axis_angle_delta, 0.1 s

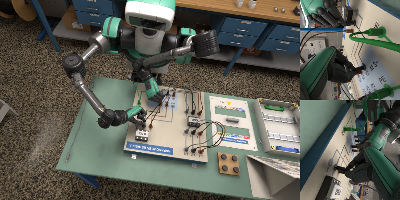R 498 40 92, 11 70 -70, -99 15 0, 0, tips 13 38 125, 16 53 126, 6 43 72, -10 40 64, -21 39 57. L 353 112 92, -4 71 -70, -100 -6 0, 0, tips 12 -38 125, 19 -52 126, 6 -43 71, -10 -40 63, -21 -39 57. Base. Camera 881 65 875, -55 -1 -83, -13 99 7

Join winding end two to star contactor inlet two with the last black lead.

right position: 0.2 -0.1 -0.6; rotation: -0.84 -0.12 0.54 0.4; gripper: 0.0; thumb: 0.4 2.3 -0.9; index: 0.5 -2.3 -1.0; middle: 0.0 0.0 -0.3; ring: 0.0 0.0 -0.3; little: 0.1 0.1 -0.2
left position: -0.1 0.1 -0.5; rotation: -0.04 1.00 -0.01 0.5; thumb: 0.5 -2.2 -0.9; index: 0.2 2.3 -1.0; middle: 0.0 0.0 -0.3; ring: 0.0 0.0 -0.2; little: 0.1 -0.1 -0.3
base: 0.0 0.0 0.0
